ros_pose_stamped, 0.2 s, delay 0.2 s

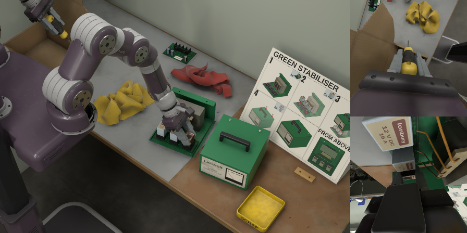R 416 -322 880, 11 -48 -87, 98 22 0, 34. L 377 255 1099, 29 -41 -87, -95 -23 -21, 33. Base. Camera -496 -1006 2313, 51 41 -76, 63 -78 0
right_pose: {position: {x: 0.4155, y: -0.3217, z: 0.8796}, orientation: {x: 0.604, y: 0.755, z: -0.160, w: 0.201}}
right_gripper: {position: 0.0341}
left_pose: {position: {x: 0.3775, y: 0.2550, z: 1.0995}, orientation: {x: 0.741, y: -0.619, z: 0.251, w: 0.068}}
left_gripper: {position: 0.0330}
base: {forward: 0.0000, left: 0.0000, turn_left: 0.000}

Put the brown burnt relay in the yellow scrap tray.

right_pose: {position: {x: 0.4154, y: -0.3217, z: 0.8895}, orientation: {x: 0.604, y: 0.755, z: -0.160, w: 0.201}}
right_gripper: {position: 0.0000}
left_pose: {position: {x: 0.3777, y: 0.2548, z: 1.0997}, orientation: {x: 0.741, y: -0.619, z: 0.251, w: 0.068}}
left_gripper: {position: 0.0000}
